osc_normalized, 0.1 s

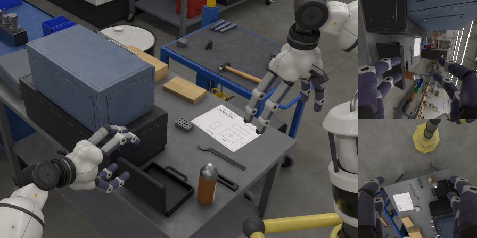R 536 0 485, 0 0 -100, -37 93 0, 202, tips 29 -117 235, 29 116 235, -29 116 235, -29 -116 235. L 611 501 277, 60 -70 -38, 26 -29 92, 116, tips 29 77 235, 29 -64 234, -29 -65 234, -29 68 235. Camera -424 526 1269, 76 -15 -63, -16 -99 5

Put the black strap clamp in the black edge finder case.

[0.000, 0.001, 0.000, 0.000, 0.000, 0.000, -1.00, 0.000, 0.000, 0.000, 0.000, 0.000, 0.000, 0.000, 0.000, 0.000, 0.000, 0.000, 0.000, 0.082, -0.043, 0.079, 0.072, 0.059, 0.007, 0.04, 0.000, -0.019, 0.000, 0.000, 0.023, 0.000, 0.000, 0.023, 0.000, 0.000, -0.022, 0.000]
